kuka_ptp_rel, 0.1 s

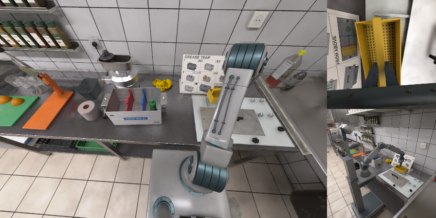R joints 14 42 -20 80 16 60 45, 596 -262 146, 0 1 -100, -99 -14 0, 13. Torso joints 528. Base. Head 3 54. Camera -4 154 706, 58 3 -81, 5 -100 0

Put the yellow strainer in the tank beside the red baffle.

PTP_REL {A1 -0.01, A2 -0.04, A3 -0.01, A4 -0.02, A5 -0.01, A6 0.05, A7 0.02}
GRIP(0.0)
